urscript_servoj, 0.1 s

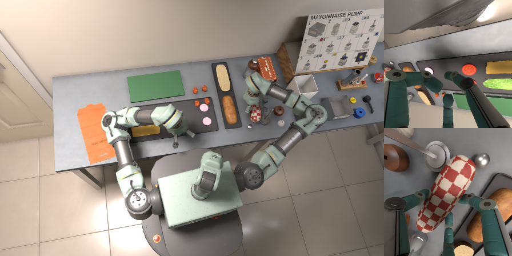R joints 112 68 -112 114 -129 116 110, 406 -420 45, -5 -19 -98, 24 95 -20, 54, tips 0 -48 146, 23 16 145, -23 16 145. L joints 78 9 -54 129 -145 143 160, 331 -29 127, 6 -29 -96, -20 94 -29, 9, tips 0 0 147, 16 -10 108, -17 -9 108. Torso joints 247. Base. Camera -98 159 1374, 32 -17 -93, -26 -96 9
servoj([1.9481, 1.1890, -1.9594, 1.9983, -2.2458, 2.0315, 1.9139]) # right
rq_move(159) # right
set_thumb([0.000, -0.048, 0.146]) # right
set_index([0.023, 0.016, 0.145]) # right
set_middle([-0.023, 0.016, 0.145]) # right
servoj([1.3640, 0.1645, -0.9373, 2.2532, -2.5323, 2.4977, 2.7944]) # left
rq_move(238) # left
set_thumb([0.000, 0.000, 0.147]) # left
set_index([0.016, -0.010, 0.108]) # left
set_middle([-0.017, -0.009, 0.108]) # left
set_torso([0.247])
set_base([0.000, 0.000, 0.0000])

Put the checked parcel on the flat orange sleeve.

servoj([2.0626, 1.1547, -1.9624, 2.0328, -2.2254, 2.1310, 1.8313]) # right
rq_move(185) # right
set_thumb([0.000, -0.035, 0.144]) # right
set_index([0.021, 0.006, 0.143]) # right
set_middle([-0.021, 0.006, 0.143]) # right
servoj([1.3628, 0.1654, -0.9373, 2.2556, -2.5329, 2.4975, 2.7951]) # left
set_middle([-0.016, -0.009, 0.109]) # left
set_base([0.000, 0.000, 0.0001])
